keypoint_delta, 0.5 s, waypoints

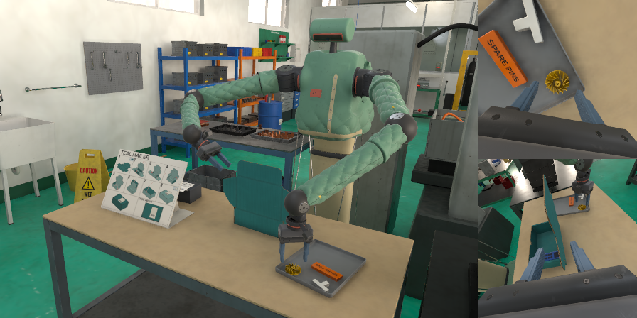R -55 478 1489, 71 56 -43, -54 4 -84, 50. L 205 691 1110, 1 100 0, -100 1 -8, 71. Base. Camera 745, 1 29 96, 100 -2 0

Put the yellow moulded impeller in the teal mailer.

R500500501500500499500500499 L502534501498500499498501500 B500500500
